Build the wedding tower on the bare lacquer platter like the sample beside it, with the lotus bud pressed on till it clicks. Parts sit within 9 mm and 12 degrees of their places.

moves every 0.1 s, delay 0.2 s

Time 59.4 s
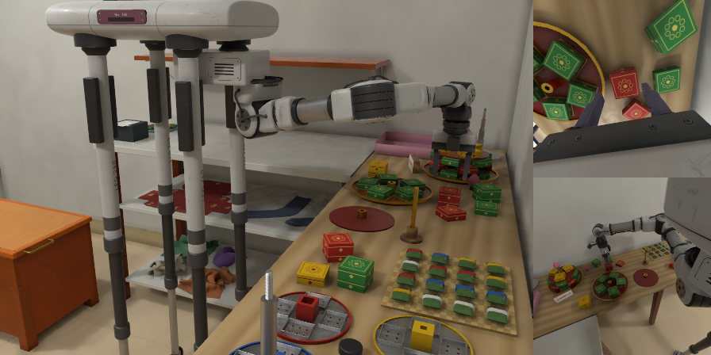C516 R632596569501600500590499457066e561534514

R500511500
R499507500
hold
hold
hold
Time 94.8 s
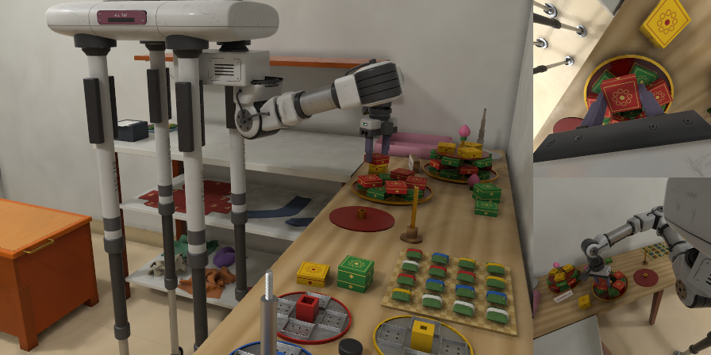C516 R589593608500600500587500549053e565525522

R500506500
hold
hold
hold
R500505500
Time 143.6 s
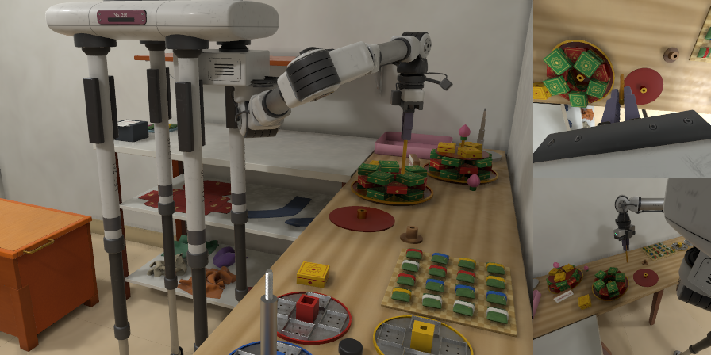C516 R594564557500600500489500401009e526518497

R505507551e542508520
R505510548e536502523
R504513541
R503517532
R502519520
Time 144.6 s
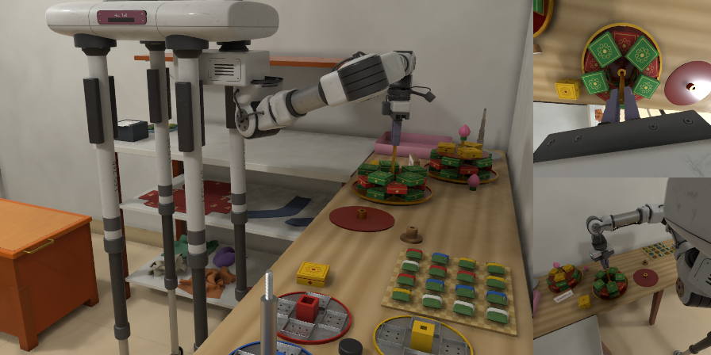C516 R598577592500600500489500401009e555521513

R500502500
hold
hold
R501504500
R501508501
R500508501499500500500
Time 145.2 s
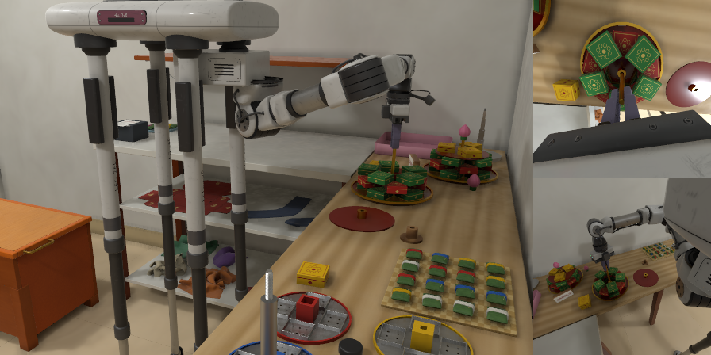C516 R598579592500600500489500401009e555522513

R499505501
R499504500
R500504500
R500504500
R500504500
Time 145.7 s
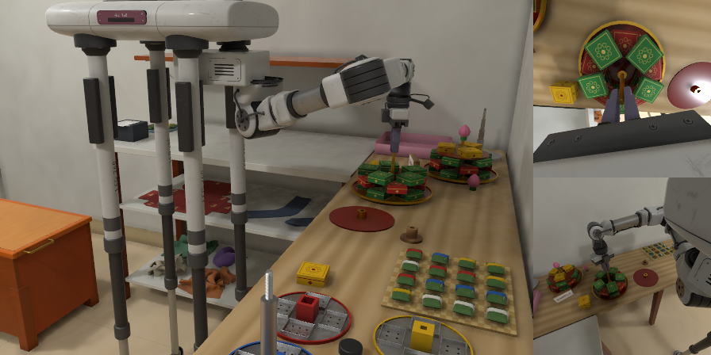C516 R598582593500600499489499401009e556522514

hold
R500501500
hold
hold
R500504500
R500508500
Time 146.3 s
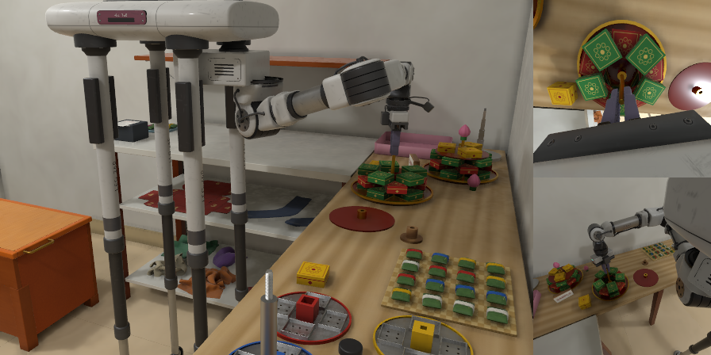C516 R598584593500600499489499401009e556523513

R500510500
R500509500
R500506500
R500504500500500500528
hold
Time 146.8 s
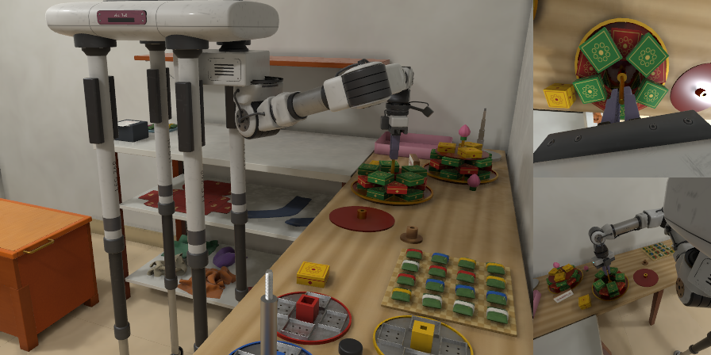C516 R598588593500600499489499401009e557525513

hold
hold
hold
hold
hold
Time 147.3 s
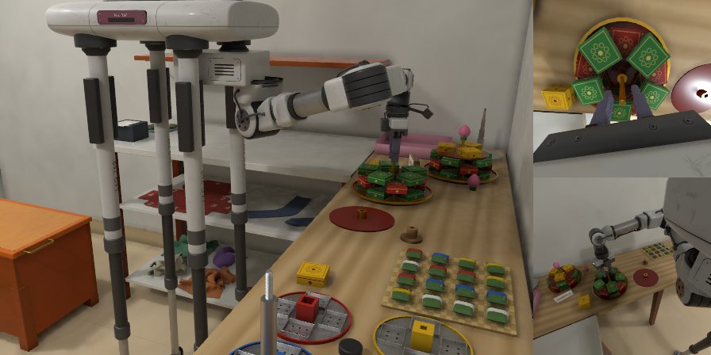C516 R598589593500600499489499401037e557525513

hold
R500487499501500499500
R498473497
R492466487
R485470476
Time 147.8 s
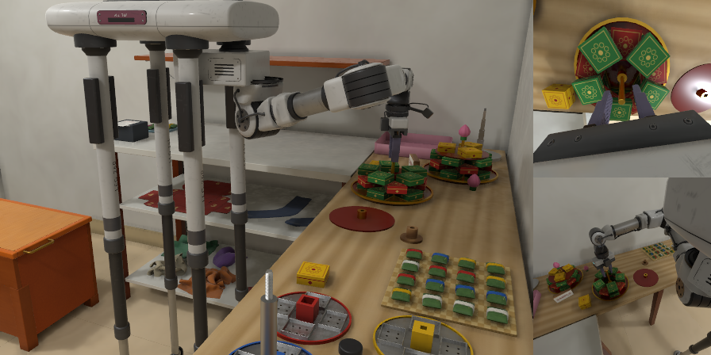C516 R598587593500600500489500401037e556524513

R478487464e466503472
R473505458500500501500
R472518456
R473522457
R474524458
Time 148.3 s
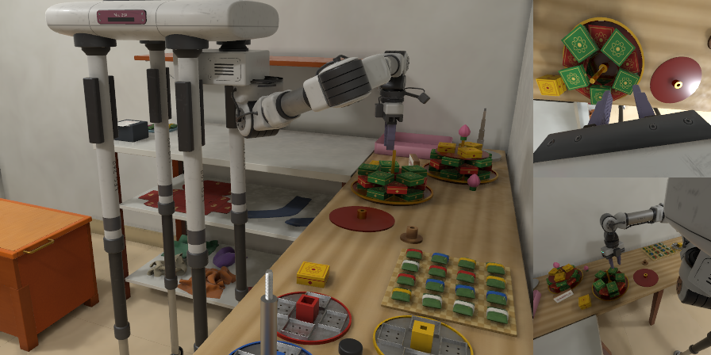C516 R587578576501600500489500401037e536525498

R474526458
R474526458
R474525459
R477523464
R481521470e459519494
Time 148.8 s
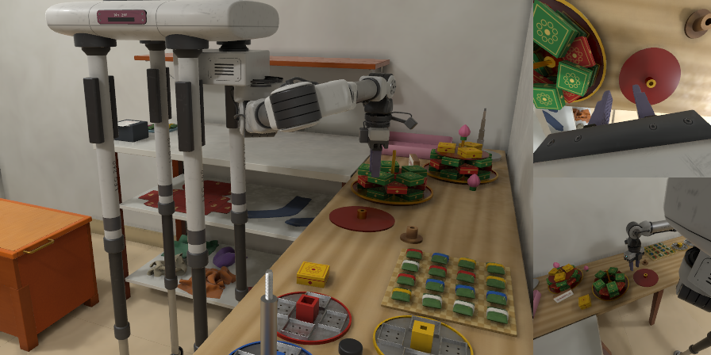C516 R574590556500600501489501401037e514534488

R488519480
R493517489
R497516495
R499514499
R500510500
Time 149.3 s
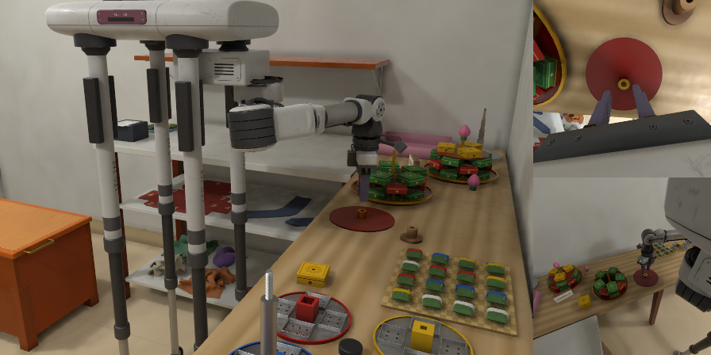C516 R565601542500600501489501401037e495543486

R500507500
hold
hold
hold
R501505500
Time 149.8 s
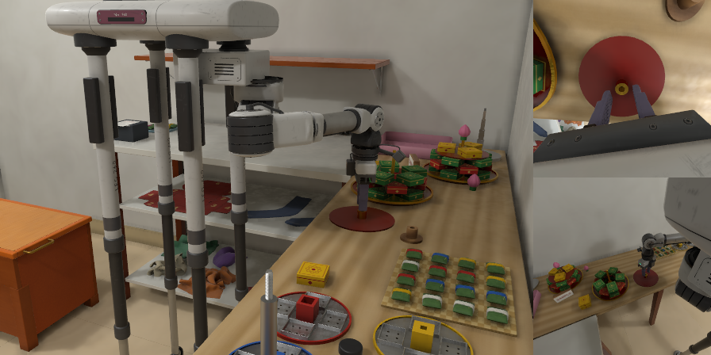C516 R564606542500600500489500401037e494545485

R501511500
R501514500
R500513500
R500509500
R500505500
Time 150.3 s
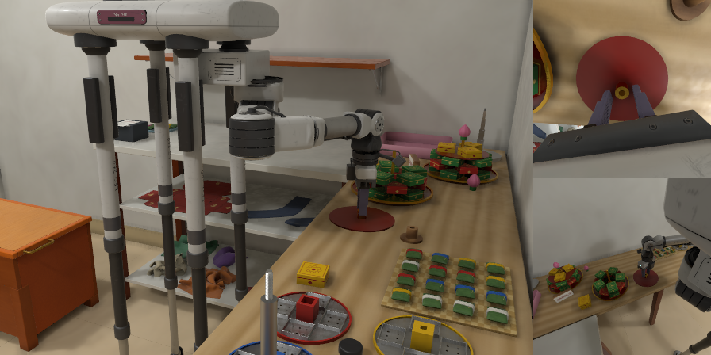C516 R565610542500600500489501401037e495547485

hold
hold
R500500500500500500473
hold
hold
hold
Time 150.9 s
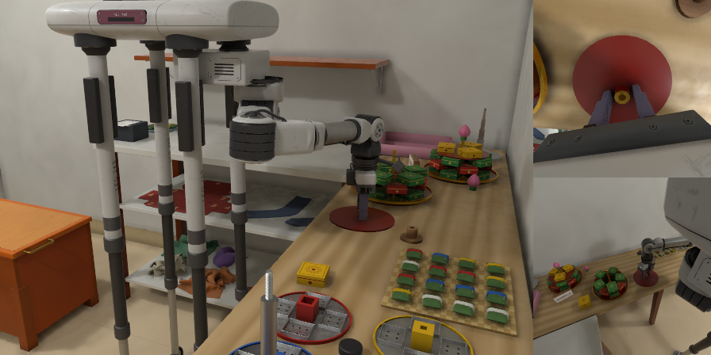C516 R565613542500600500489500401037e495548485

hold
hold
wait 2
R500488501
R501475502
R505464508
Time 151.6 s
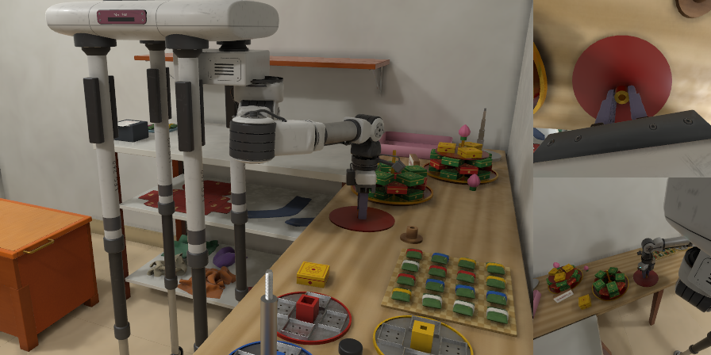C516 R565613542500600500489500401022e495548485

R510459516
R515458524
R518460528
R520464531e544478512
R521467534e544479514
